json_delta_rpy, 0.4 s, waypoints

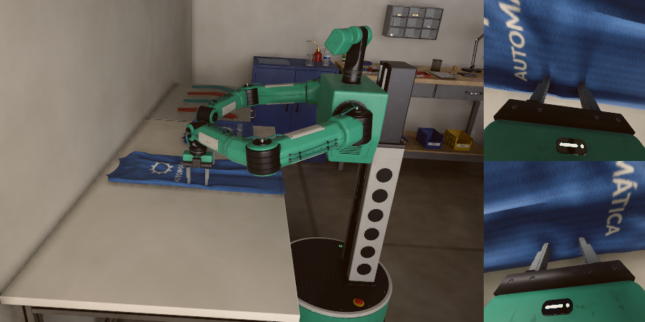R 628 -1 18, 1 0 -100, 100 1 1, 59. L 634 198 17, 0 0 -100, -100 0 0, 58. Base. Camera 445 1590 731, 1 -91 -40, -100 -4 5

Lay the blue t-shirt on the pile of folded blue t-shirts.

{"right": {"position": {"x": -0.5, "y": 0.4, "z": -2.0}, "grip": 0.54}, "left": {"position": {"x": -0.5, "y": 0.2, "z": -2.1}, "grip": 0.56}, "base": {"forward": -0.1, "left": 0.0, "turn_left": 0.0}}
